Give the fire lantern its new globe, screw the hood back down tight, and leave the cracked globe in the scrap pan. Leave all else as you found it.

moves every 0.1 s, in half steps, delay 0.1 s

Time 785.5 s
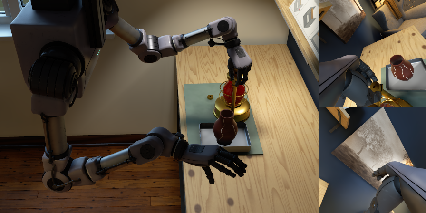C539 R544734462562572468570431481096t515488623i526605624m505606625r484606622l460602603e419742471 L570751605500600500449500586022t516472624i522435626m505435625r489460561l473462556e483722620

L499500498500388500500m500499500
L500500497500386500500t500503500i500499500m500498500
L503500498500382500500m500498500
L503500498500388500500t499498500i500503499m500502500r500500504l500500503
L502500499502428499500t499495500m500504500
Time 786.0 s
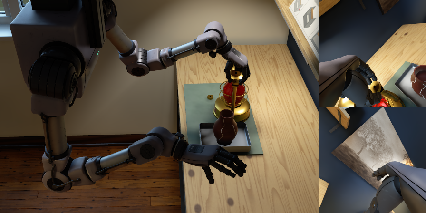C539 R544734462561572468570431481096t515488623i526605624m505606625r484606622l460602603e419742471 L570751606499600499401499514027t516475624i522433626m505433625r489460562l473462556e472732608

Lm500504500
Lt501500500m500505500
Lt501495499i500503500m500501500
Lt501490498i500505499m500502499r500500497l500500498
Lt500489497
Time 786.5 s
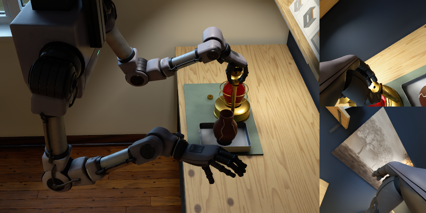C539 R544734462562572468570431481096t515488623i526605624m505606625r484606622l460602603e419742471 L571751605500600500402500483022t515474625i522436626m505437626r489460566l473462559e472735598

L500500500500508500500t501488497i500505498m500504498r500500497l500500497
L500500500500546500500i500506498r500500497
L500500500500588500500l500500498
L498500501500610500500r500500497l500500498
L498500501498618501500t501488497r500499497l500500498
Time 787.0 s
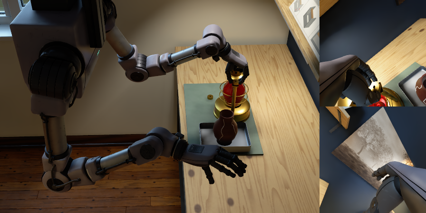C539 R544734462562572468570431481096t515488623i526605624m505606625r484606622l460602603e419742471 L570751605499600501401499513020t515472624i522436625m505437625r489460561l473462556e472733607

L498500501497618500500t500487496i499507498m500505498l500499498
L498500501497610500500t500490498i500506499m500504499
L499498498497568500500t500497500i500502500m500501500r500501501l500500501
L499498498498518501500t500501500i500500499m500499500
L499500498498458501500i500499500
